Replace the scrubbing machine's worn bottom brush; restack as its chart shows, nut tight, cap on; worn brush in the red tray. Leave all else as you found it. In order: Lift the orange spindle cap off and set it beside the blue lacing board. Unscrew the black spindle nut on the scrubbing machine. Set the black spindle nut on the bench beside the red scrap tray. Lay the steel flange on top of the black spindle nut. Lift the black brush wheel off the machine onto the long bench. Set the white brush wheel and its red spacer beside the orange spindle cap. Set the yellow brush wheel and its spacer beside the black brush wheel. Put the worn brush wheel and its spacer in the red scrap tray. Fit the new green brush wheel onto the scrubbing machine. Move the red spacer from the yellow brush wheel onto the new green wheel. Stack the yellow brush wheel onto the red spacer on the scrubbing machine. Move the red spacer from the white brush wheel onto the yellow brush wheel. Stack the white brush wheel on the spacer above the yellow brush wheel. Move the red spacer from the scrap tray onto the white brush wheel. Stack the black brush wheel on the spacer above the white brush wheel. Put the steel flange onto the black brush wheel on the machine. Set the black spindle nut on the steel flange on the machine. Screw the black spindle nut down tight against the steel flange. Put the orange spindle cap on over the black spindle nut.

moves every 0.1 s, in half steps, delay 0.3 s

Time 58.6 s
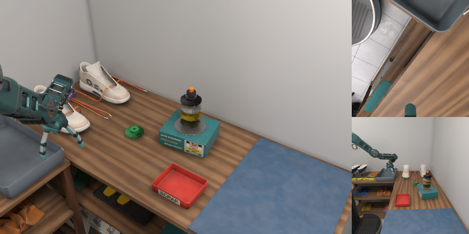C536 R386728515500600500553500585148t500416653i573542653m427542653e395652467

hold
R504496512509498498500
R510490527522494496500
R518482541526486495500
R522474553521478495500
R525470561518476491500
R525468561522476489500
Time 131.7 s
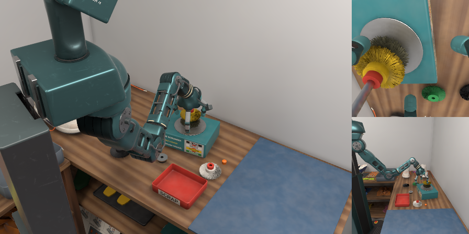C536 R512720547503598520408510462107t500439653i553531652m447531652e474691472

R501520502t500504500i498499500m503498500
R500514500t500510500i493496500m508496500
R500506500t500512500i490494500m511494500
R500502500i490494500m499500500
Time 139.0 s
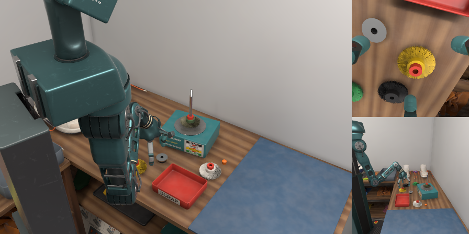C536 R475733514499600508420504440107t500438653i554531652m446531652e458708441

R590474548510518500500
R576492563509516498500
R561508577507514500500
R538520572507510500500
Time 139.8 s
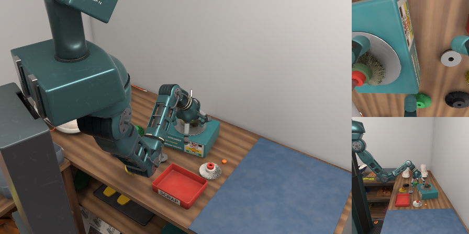C536 R511726536501598520408509461107t500438653i554531652m446531652e472698462

hold
R504504519
R505506541
R505510554
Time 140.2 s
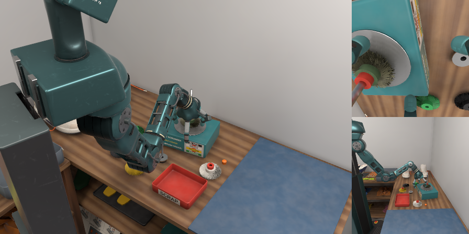C536 R511728540502598520408510462107t500438653i554531652m446531652e472697464

R506512555
R504516542
R503520525
R503522510
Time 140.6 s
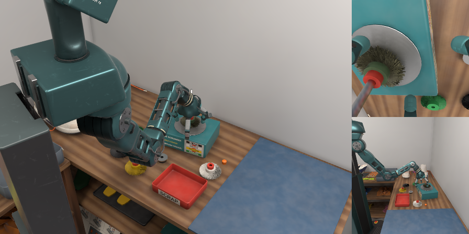C536 R512729547502598520408510462107t500438653i554531652m446531652e473693469

R500520503t500502500i496498501m503498500
R500514500t500507500i492495501m508496500
R500508500t500511500i489494500m511494500
Rt500509500i491495500m510494500
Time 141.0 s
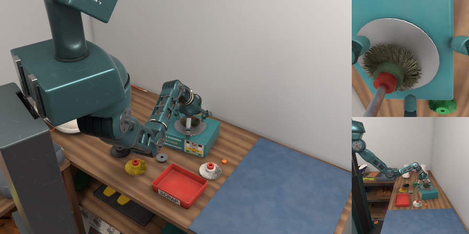C536 R513733554502598520408510462107t500438653i554531652m446531652e474690474

Rt500495500i496498500m499500500
Rt500498500i498499500m503498500
Rt500504500i494496499m509495500
Rt500510500i488493498m515491499
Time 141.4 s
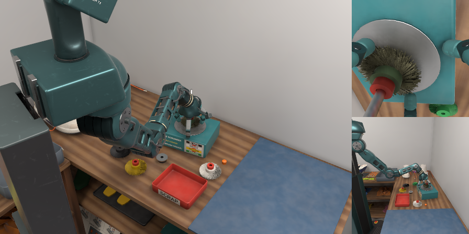C536 R513735554502598521408510462092t500444653i544525652m451528652e474690473

Rt500510500i488493498m516490499
R502498499t500514499i489493498m519489498
R502486499
R502472499
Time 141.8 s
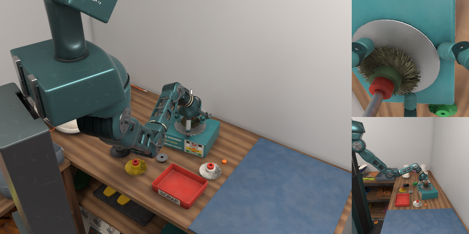C536 R513735554502598521408510462087t500443653i537521652m452528652e474690473

R502450499
R502436499
R502428499
R502426499
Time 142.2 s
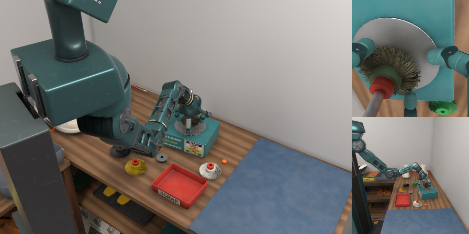C536 R513733554502598520408510462078t500444653i526515650m452528652e474690474

R502424499500500500500
R502424499
R502424499
R502426499
